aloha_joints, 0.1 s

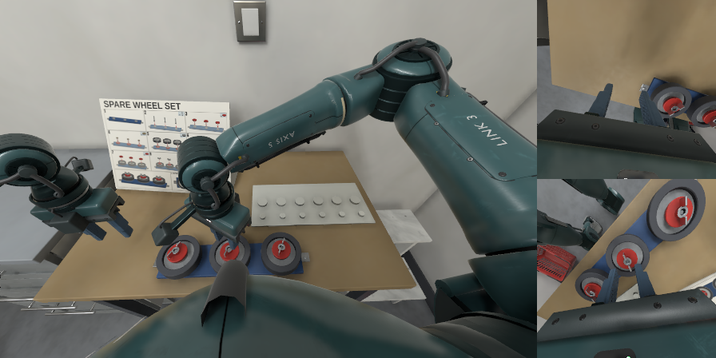R joints 104 7 -103 112 -80 74 141, 308 44 118, -1 1 -100, 63 78 0, 30. L joints 109 71 -113 123 -87 83 -132, 368 296 115, 0 0 -100, -4 -100 0, 47. Torso joints 403. Base. Head -10 45. Camera 110 -14 484, 70 -12 -70, -17 -99 0
[1.906, 1.234, -1.972, 2.150, -1.520, 1.442, -2.296, 0.43, 1.822, 0.118, -1.790, 1.953, -1.400, 1.296, 2.467, 0.27, 0.403, 0.000, 0.000, 0.000, -0.172, 0.781]

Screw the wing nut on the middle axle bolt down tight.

[1.907, 1.233, -1.972, 2.150, -1.520, 1.443, -2.294, 0.43, 1.888, 0.211, -1.728, 2.061, -1.330, 1.341, 2.480, 0.27, 0.403, 0.000, 0.000, 0.000, -0.171, 0.781]
